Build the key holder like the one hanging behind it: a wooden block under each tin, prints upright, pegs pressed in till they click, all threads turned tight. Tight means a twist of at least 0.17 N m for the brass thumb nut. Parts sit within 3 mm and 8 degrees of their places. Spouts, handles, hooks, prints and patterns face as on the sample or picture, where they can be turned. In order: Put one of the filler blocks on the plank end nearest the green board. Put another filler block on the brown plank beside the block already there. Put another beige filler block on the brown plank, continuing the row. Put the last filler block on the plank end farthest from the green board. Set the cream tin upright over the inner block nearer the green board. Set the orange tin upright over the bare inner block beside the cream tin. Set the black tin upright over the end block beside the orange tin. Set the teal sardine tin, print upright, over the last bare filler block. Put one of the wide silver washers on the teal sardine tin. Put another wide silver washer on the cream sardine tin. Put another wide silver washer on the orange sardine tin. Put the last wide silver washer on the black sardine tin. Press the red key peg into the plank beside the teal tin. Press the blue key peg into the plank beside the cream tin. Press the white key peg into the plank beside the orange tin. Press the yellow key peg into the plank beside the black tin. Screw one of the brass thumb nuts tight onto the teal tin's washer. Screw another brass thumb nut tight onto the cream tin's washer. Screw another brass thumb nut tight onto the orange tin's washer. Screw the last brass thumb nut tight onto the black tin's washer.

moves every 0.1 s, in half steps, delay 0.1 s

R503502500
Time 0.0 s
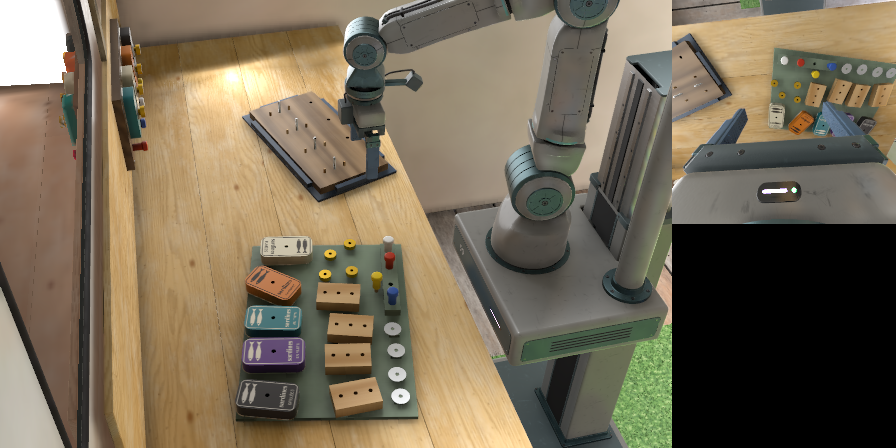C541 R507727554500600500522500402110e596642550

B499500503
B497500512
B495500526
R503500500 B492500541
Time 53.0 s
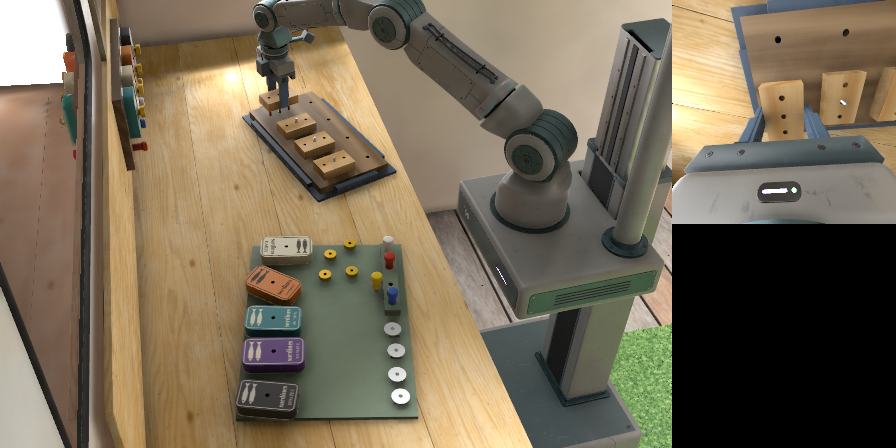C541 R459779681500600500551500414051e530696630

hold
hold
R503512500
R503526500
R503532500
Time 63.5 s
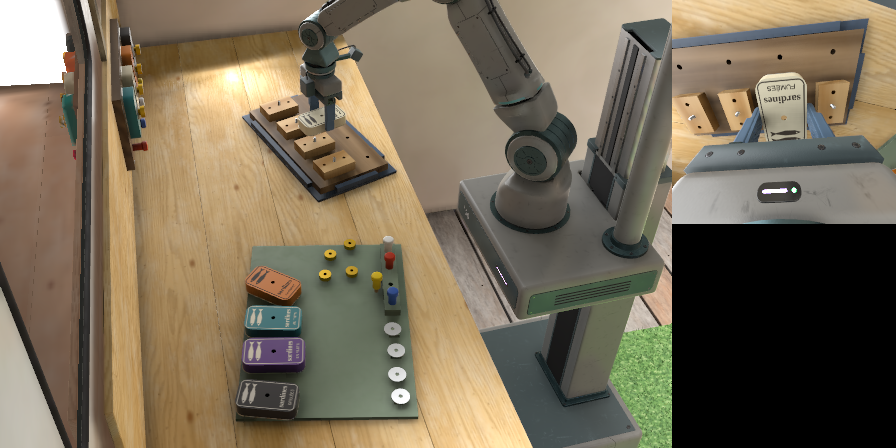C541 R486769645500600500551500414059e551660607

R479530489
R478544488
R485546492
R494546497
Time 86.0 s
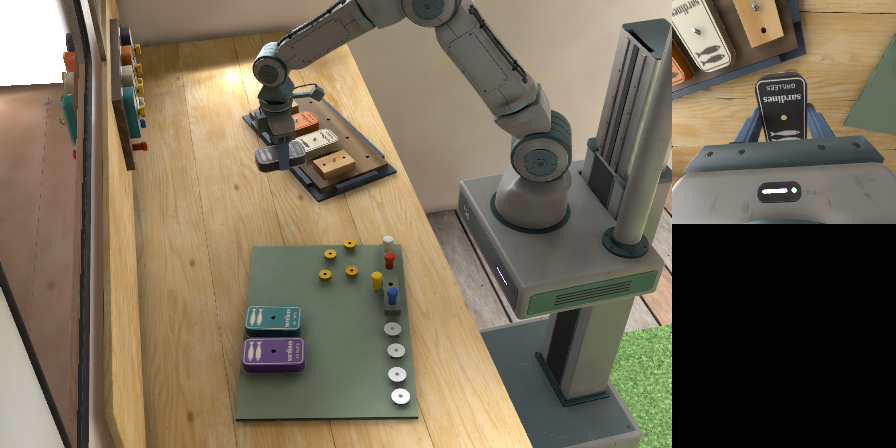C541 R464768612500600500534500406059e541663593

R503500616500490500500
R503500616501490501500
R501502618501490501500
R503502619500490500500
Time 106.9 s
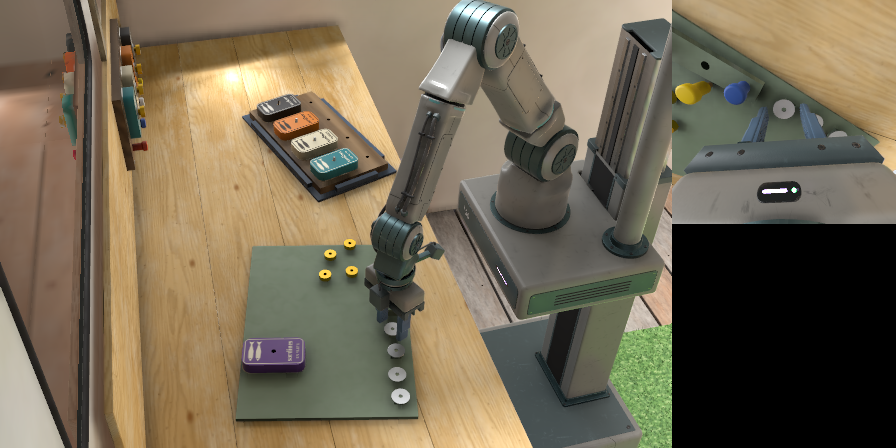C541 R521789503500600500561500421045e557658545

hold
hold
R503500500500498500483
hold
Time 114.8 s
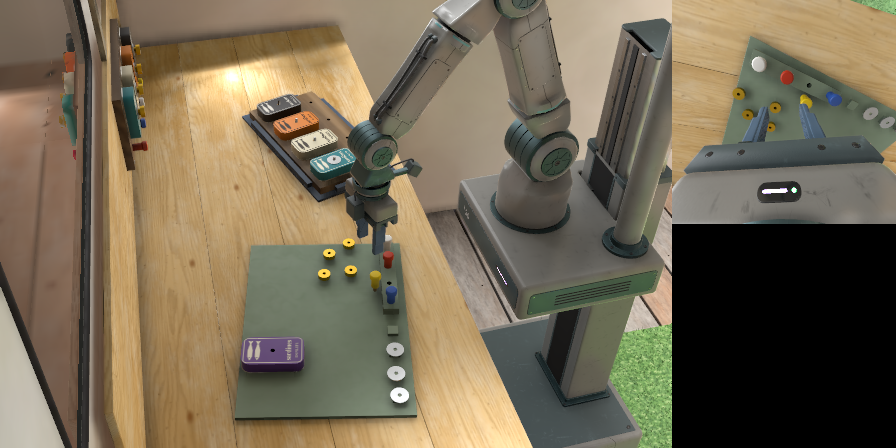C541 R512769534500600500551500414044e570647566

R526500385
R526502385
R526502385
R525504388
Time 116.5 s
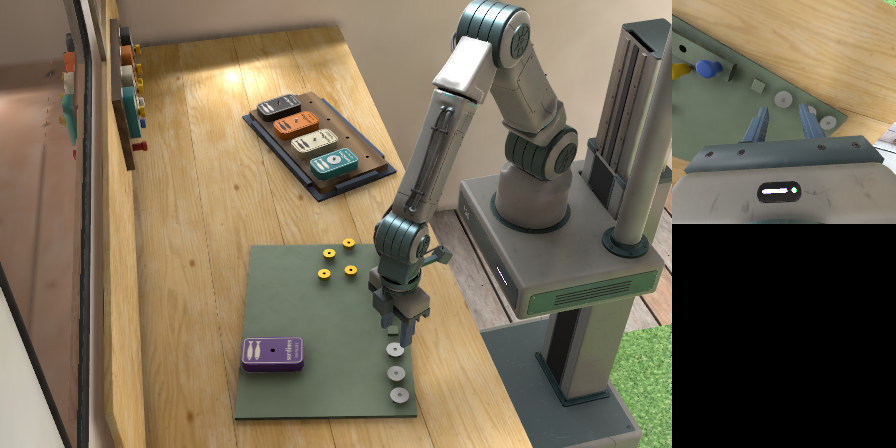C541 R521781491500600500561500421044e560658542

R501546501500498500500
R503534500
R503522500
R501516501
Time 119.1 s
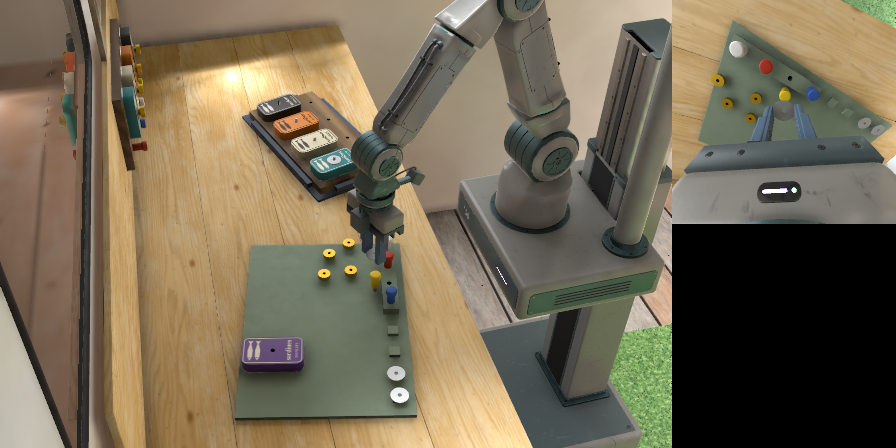C541 R511767536500600499559499419029e571647567

R477500612503502500500
R479500614503504500500
R479500614500504500500
R477502615500504500500
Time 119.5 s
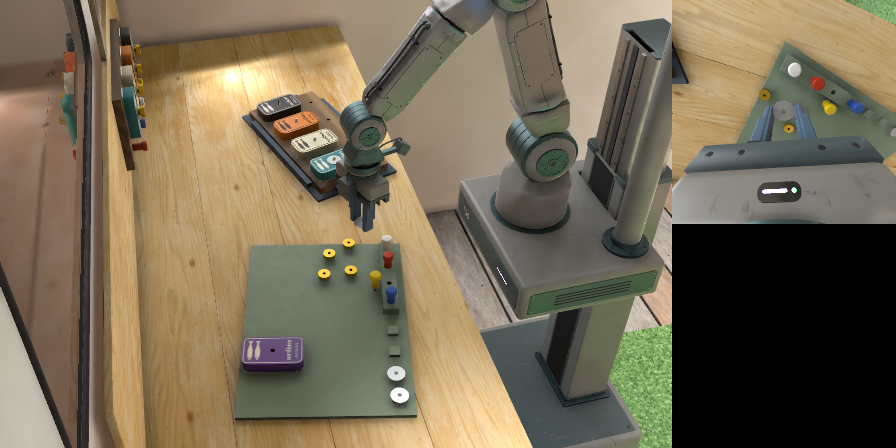C541 R506767559500600500557500418029e571646574

R476502614500504500500
R477502612
R477500612500504500500
R476500614
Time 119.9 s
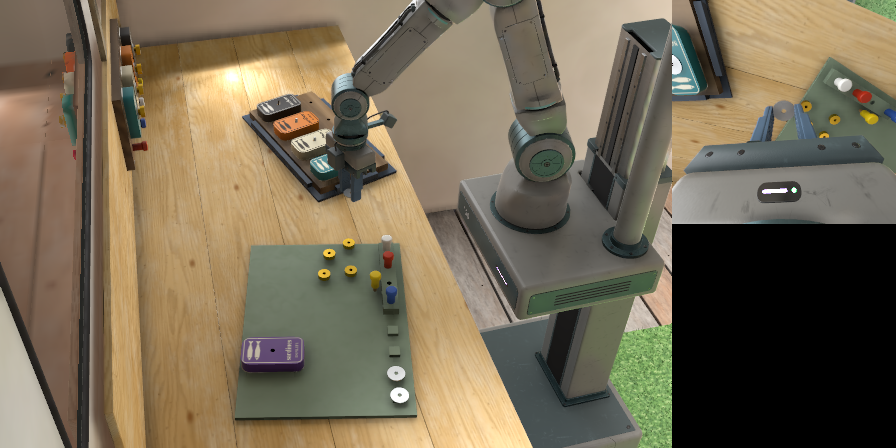C541 R501767582500600499555499417029e568647580

R477500615501504501500
R479502614
R479500614
R476502614500502500500
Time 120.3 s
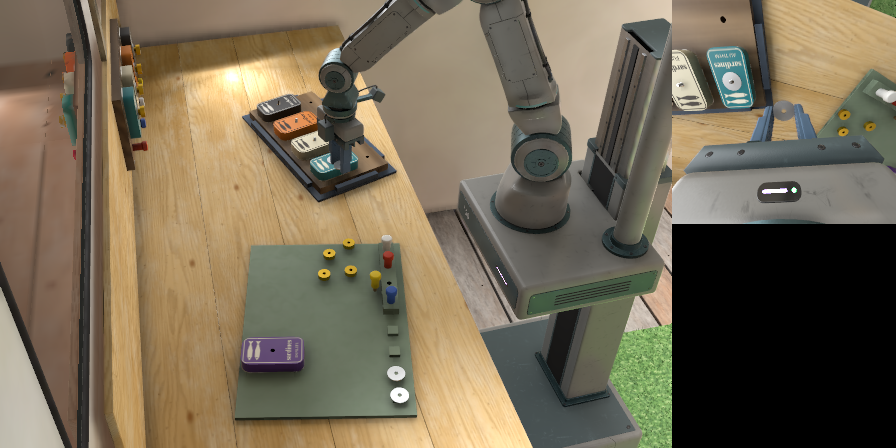C541 R496767605500600500554500416029e562649587

R476500614500504500500
R476500614
R479500611501502501500
R478504607501502501500
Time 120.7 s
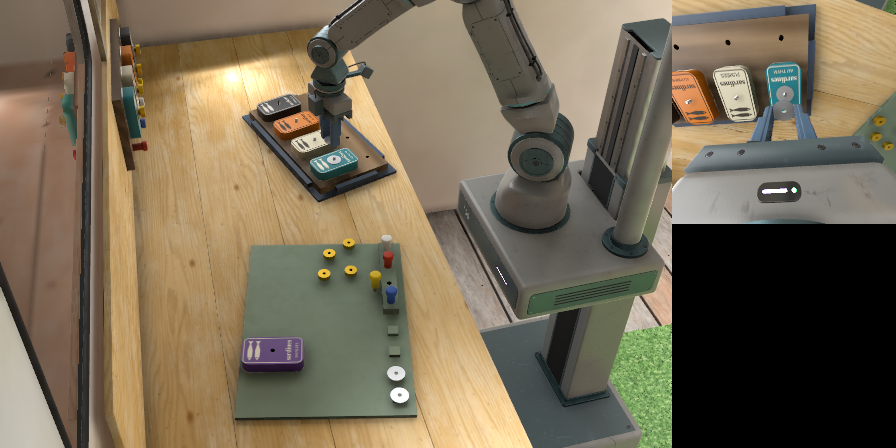C541 R490767628500600500552500415029e556654596

R481508598
R486512574500502500500
R492516548
R498512521
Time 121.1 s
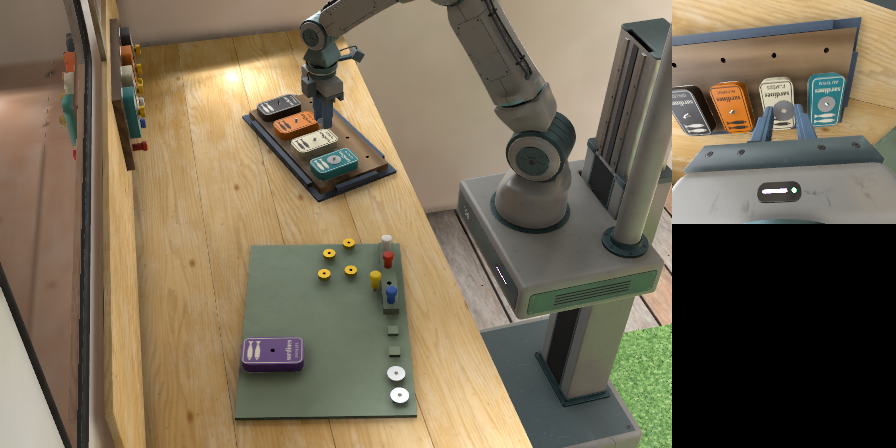C541 R487769644500600499551499414029e550659604

hold
R503500500
hold
hold
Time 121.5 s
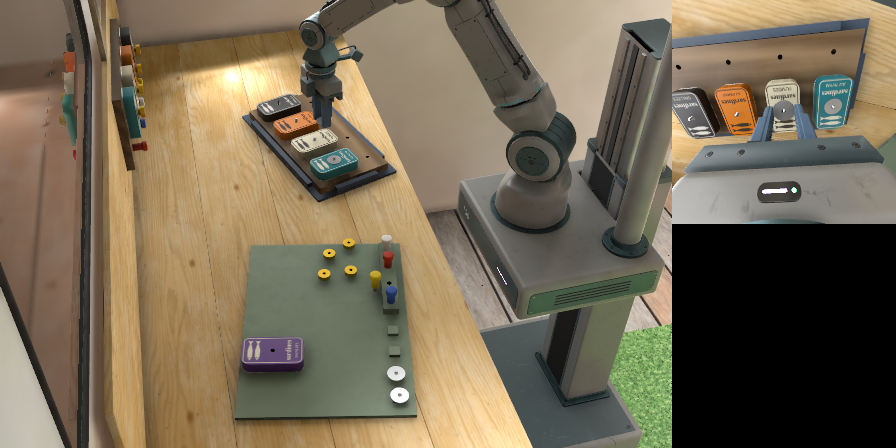C541 R486770645500600500551500414029e550660605

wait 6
R489514494500500500497
R478526488
R475538485500500500497
R482540489500500500497
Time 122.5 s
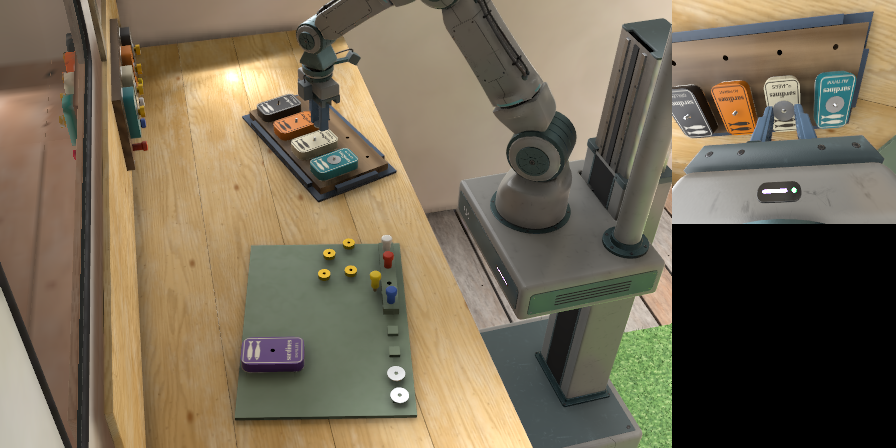C541 R483773643500600500551500414029e546662605

R492534494500500500497
R497526497501500501497
R501518499
R503516500
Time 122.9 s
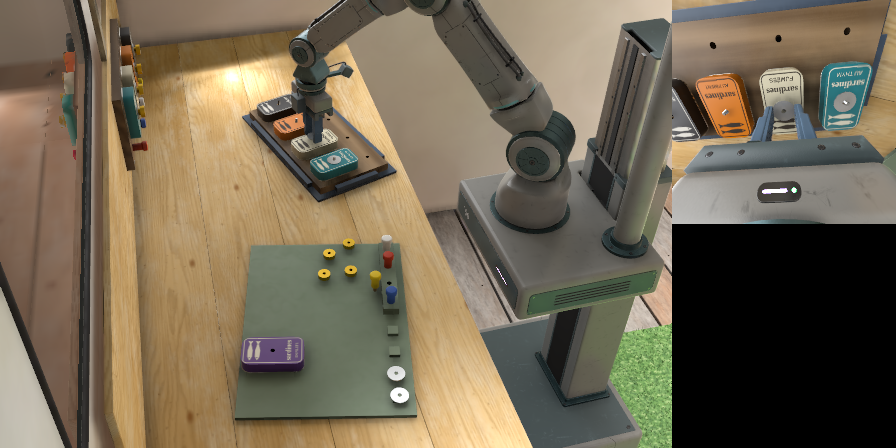C541 R481779642500600500551500414029e543665606

R501512501
hold
hold
R503504500500500500515
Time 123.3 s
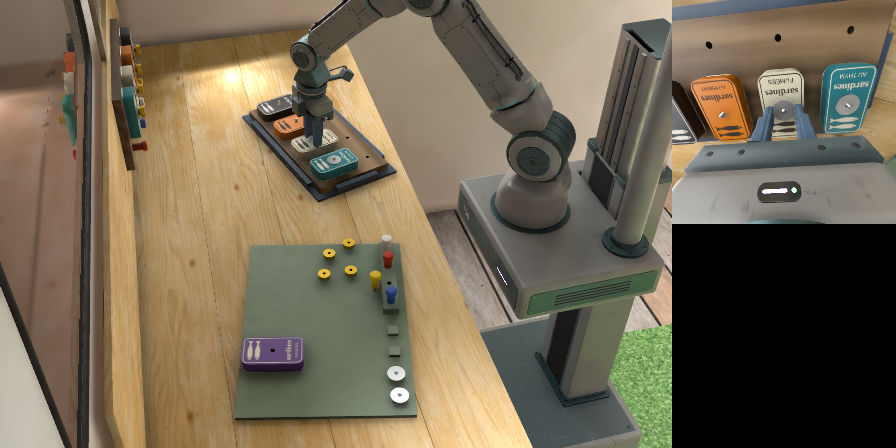C541 R481781642500600500551500414029e543665606

hold
hold
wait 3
R503482500
R503462497
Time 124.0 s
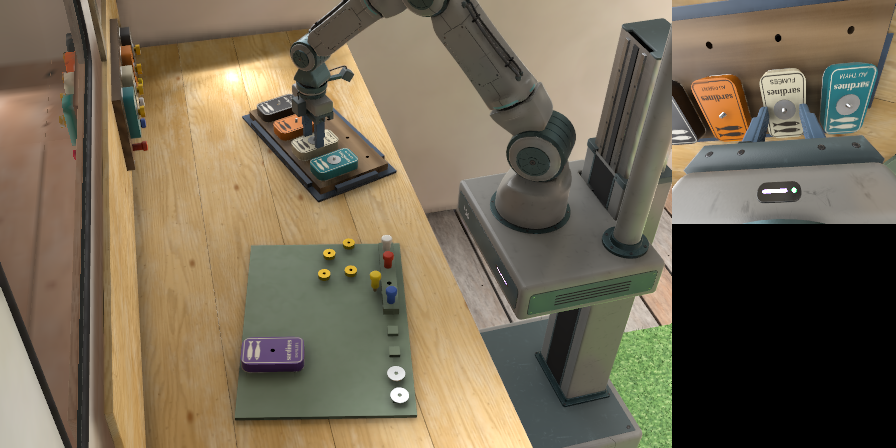C541 R481781642500600500551500414044e543665606

R505450487
R511454471
R519468440
R524478411500498500500
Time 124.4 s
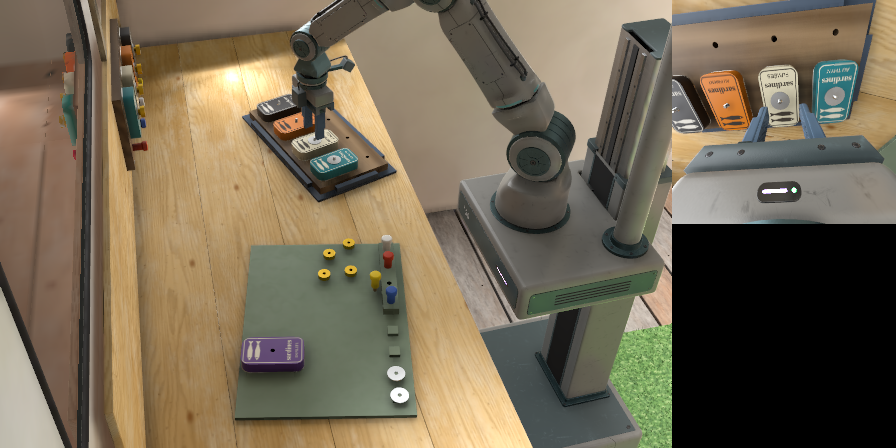C541 R482771638500600500551501414044e549659601

R528490391500496500500
R528496385499496499500
R528500385499496499500
R528502385500494500500
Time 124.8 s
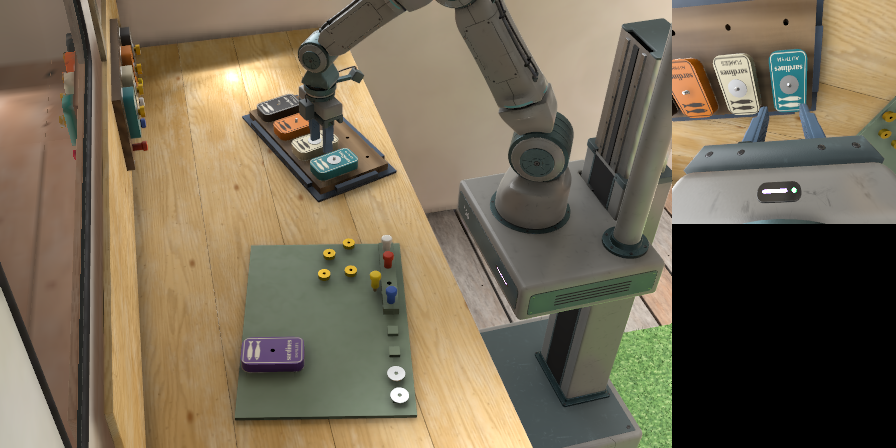C541 R488769616500600500553500415044e556653590

R530502387500494500500
R530502387499494501500
R530502387499494501500
R530502387499494499500
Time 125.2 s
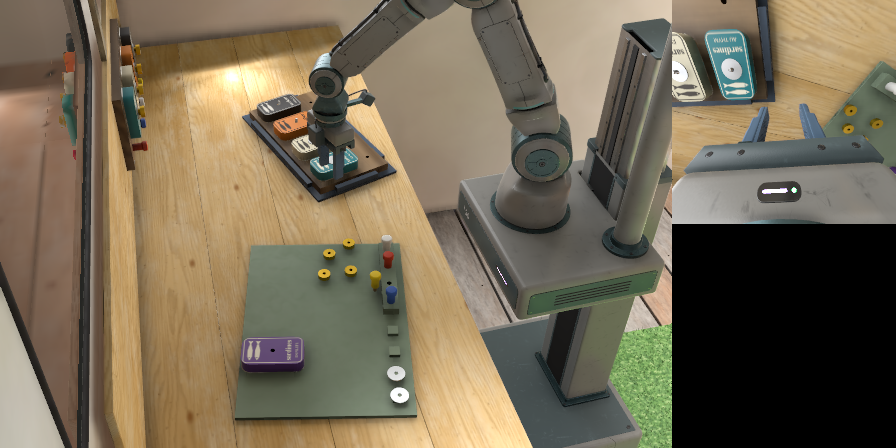C541 R493769592499600500556501417044e562649582

R530500387499494499500
R527500387500494500500
R530500387500494500500
R530502387500494500500
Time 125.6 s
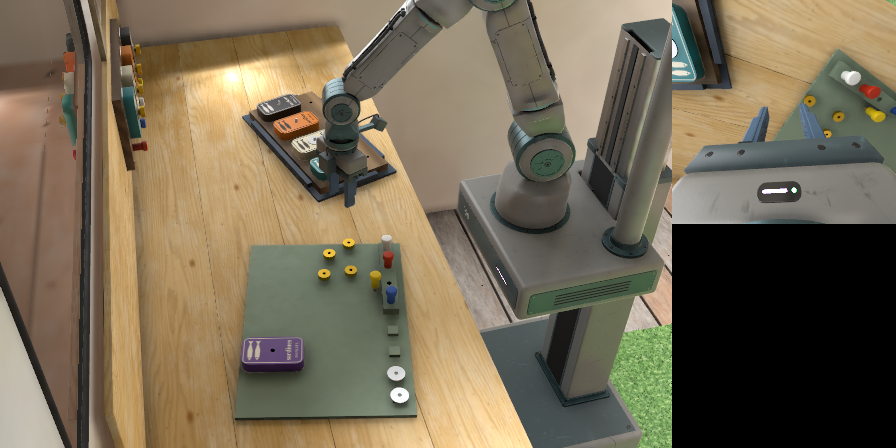C541 R499769569500600500560501420044e566648575

R528502388500494500500
R528500385500494500500
R528500385497494500500
R530502387497494500500
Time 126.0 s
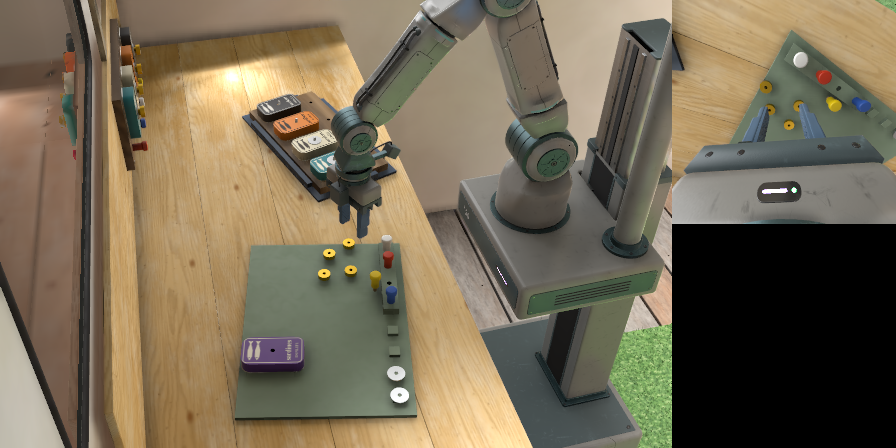C541 R505769546500600501563501422044e567648568

R528502388500494500500
R528502385500494500500
R528500385500494500500
R528500388499494501500
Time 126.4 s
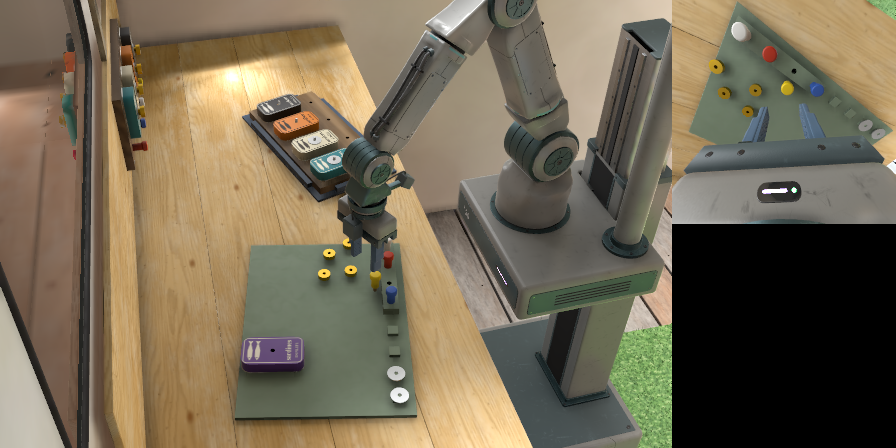C541 R510769522500600500566500425044e566650560

R528500388499494501500
R528502385
R530502387500496500500
R528504388500494500500
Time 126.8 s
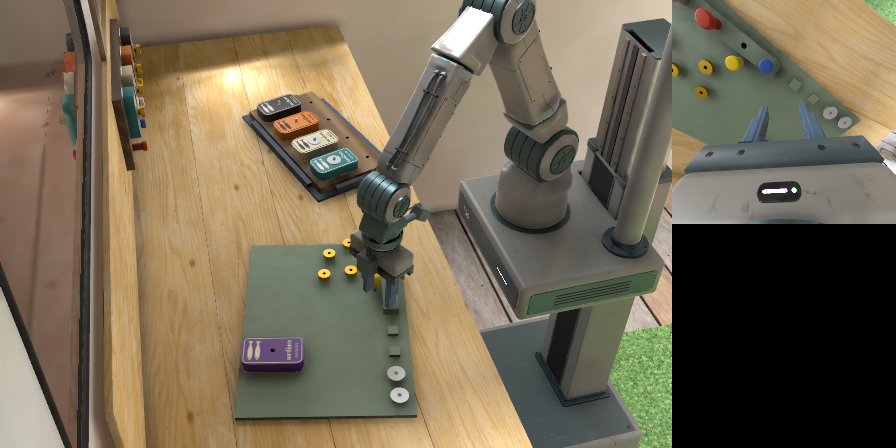C541 R516769499500600500569500427044e564653549

R525510396
R523520409497496500500e478538434
R517530439e477536445
R510532464
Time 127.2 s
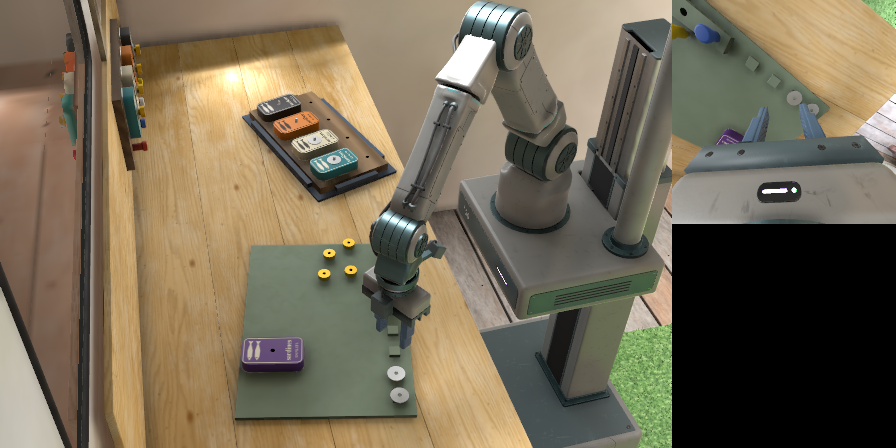C541 R521772479500600500571500430044e562659538

R505522487500500500500
hold
hold
hold
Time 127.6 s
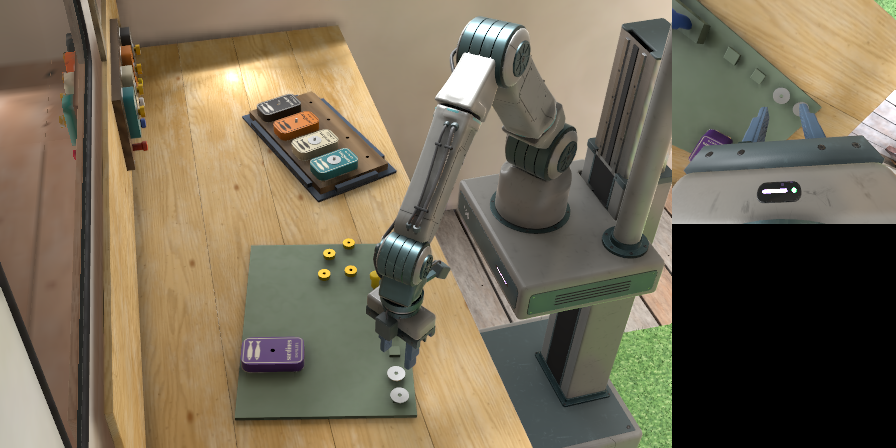C541 R522775476500600500571500430044e561661536

hold
hold
R500516506
R498532510
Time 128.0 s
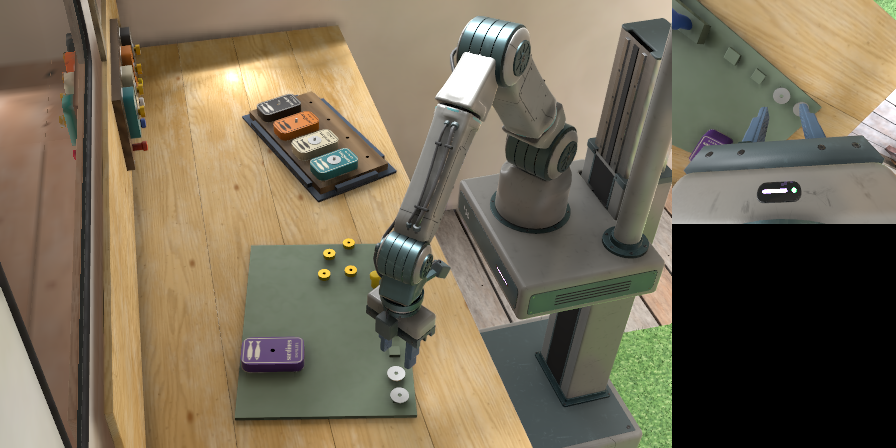C541 R522776476500600500571500430044e560661536

R500548508
R501554504
R503546503
R501534501
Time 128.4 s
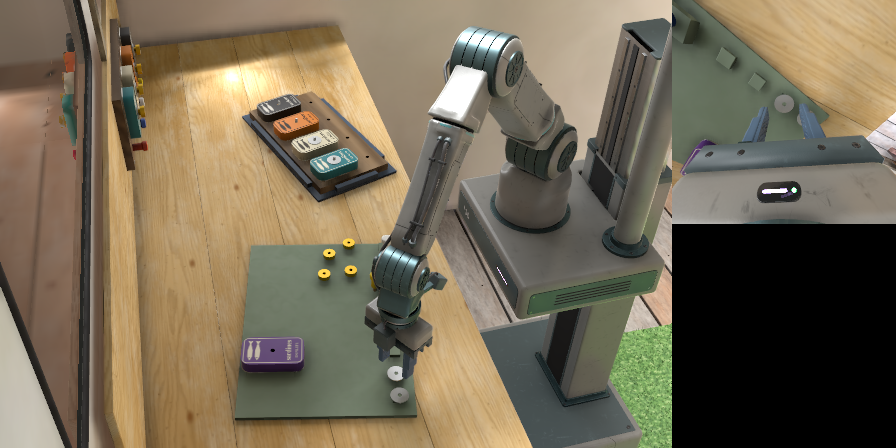C541 R521786477500600500571500430044e557665532

R503522500
R503518500
R503510500
hold
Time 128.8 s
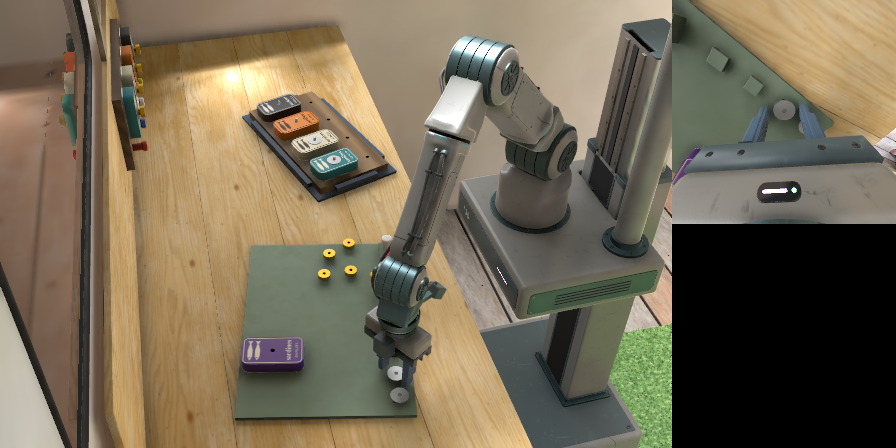C541 R521789477500600500571500430044e556666531

hold
R503502500500500500484
hold
hold
hold
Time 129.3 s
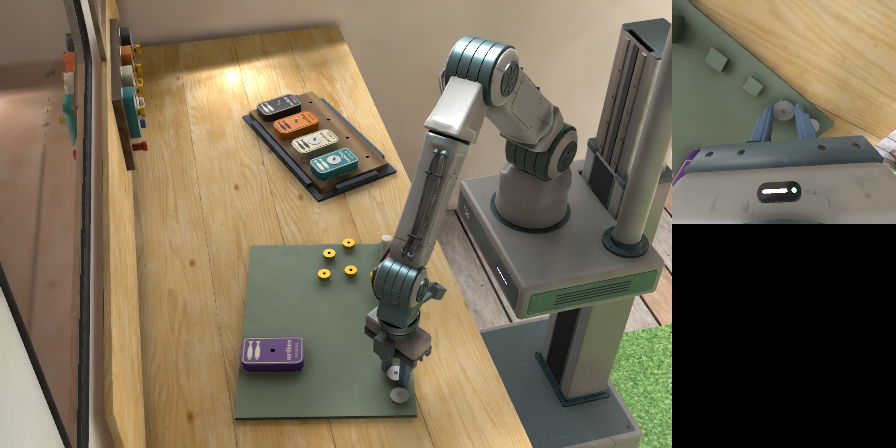C541 R521789477500600500571500430030e556666531

hold
R501500501500500500497
hold
hold
hold
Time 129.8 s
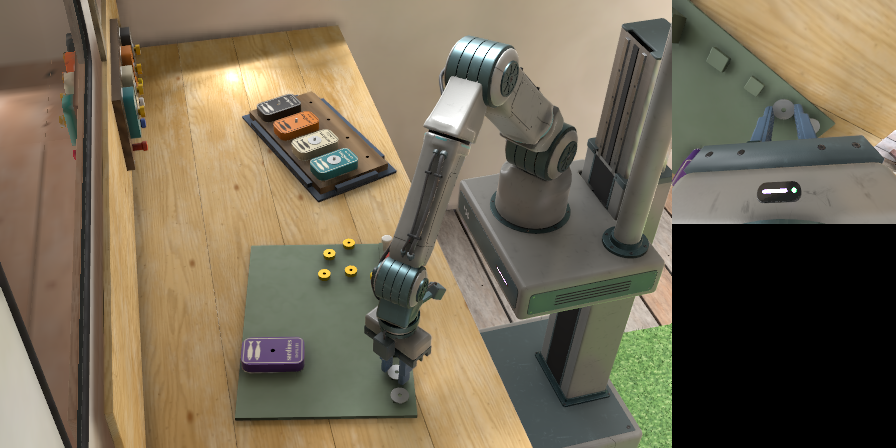C541 R521789477500600500571500430029e556666531

R503480500
R503454503
R501424513
R497412530
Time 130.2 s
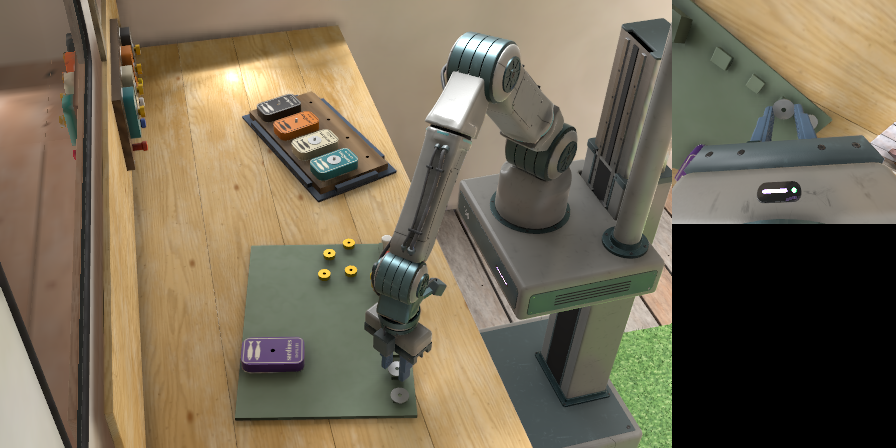C541 R521783477500600500571500430029e559662535

R489420559500502500500
R483442586
R478468604500504500500
R475486609500504500500
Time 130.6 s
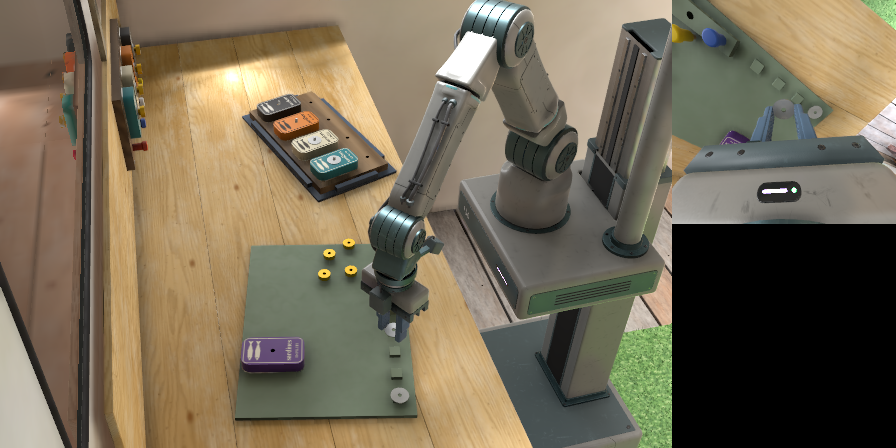C541 R518768490500600500571500429029e564654548

R475496612500504500500
R476500614500504500500
R476502614501506501500
R476502614
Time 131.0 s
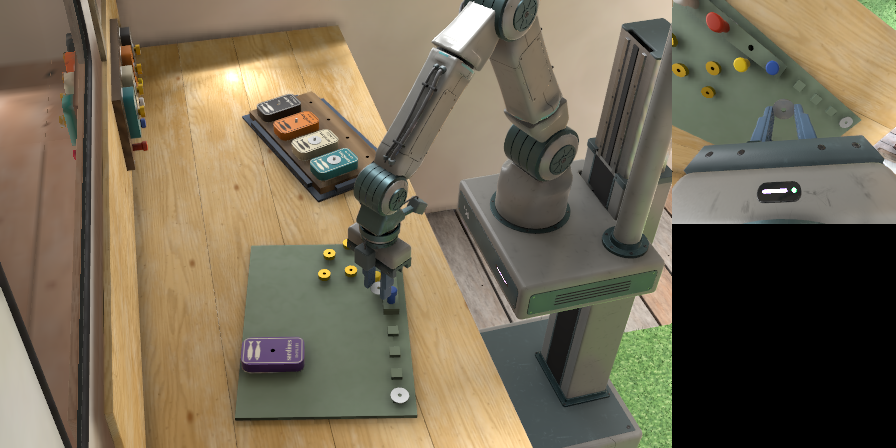C541 R512767513500600499568500427029e567649559

R475502612501504499500
R476502614501504499500
R476500614500506500500
R475500612500506500500
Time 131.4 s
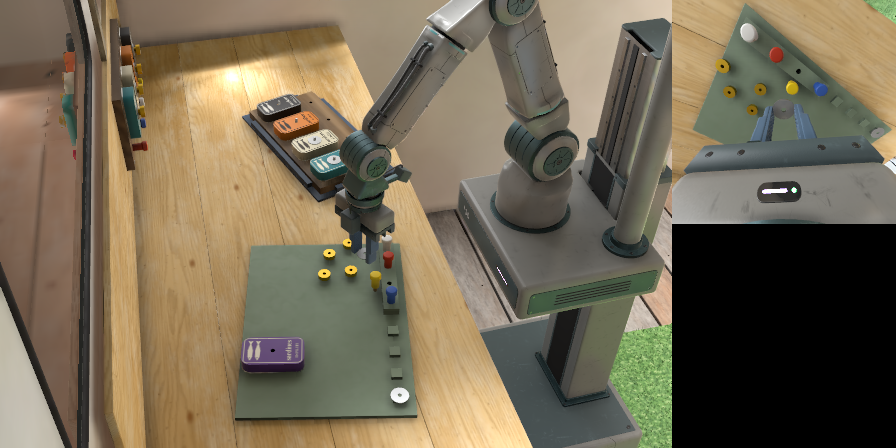C541 R507767536500600500566500425029e568648567

R475500612500506500500
R475502612500504500500
R476502614501506501500
R475502612501506501500
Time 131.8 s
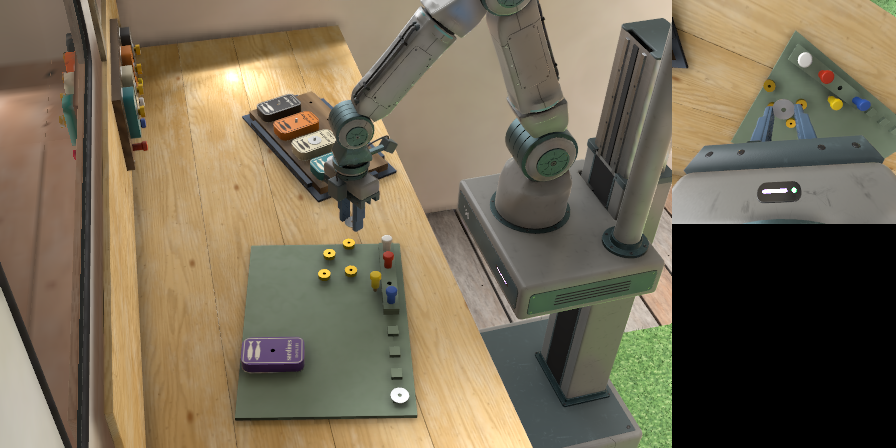C541 R501767559500600499563499423029e567647574

R475500612500506500500
R475500612500504500500
R476500614500504500500
R476502611500506500500
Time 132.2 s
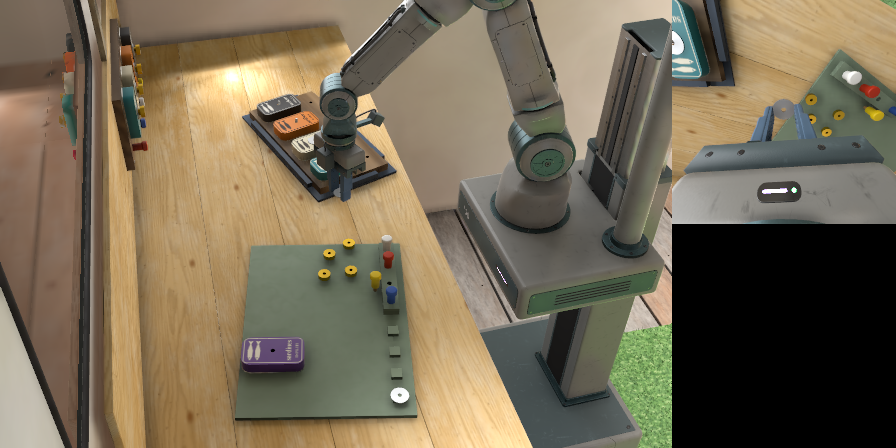C541 R495767582500600499560500420029e563649580

R475502612501506501500
R475502612501506501500
R476500614
R476500614500504500500
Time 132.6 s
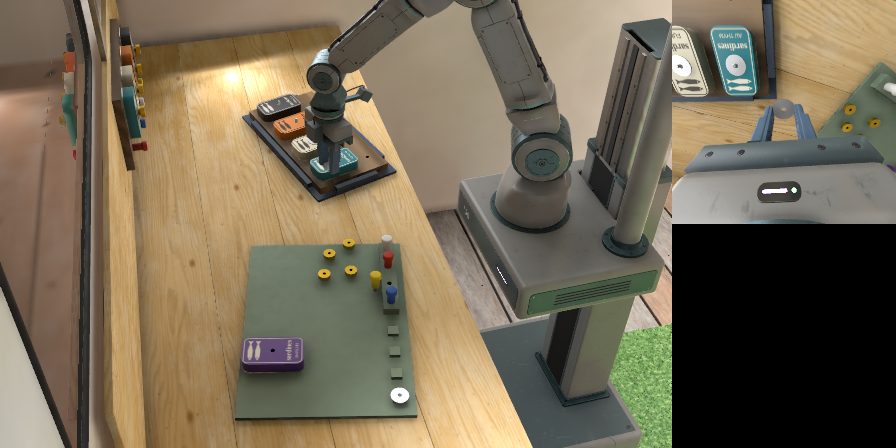C541 R489767605500600500557500418029e557652588

R475500612500506500500
R475500612
R475502612501504501500
R476502614501504501500
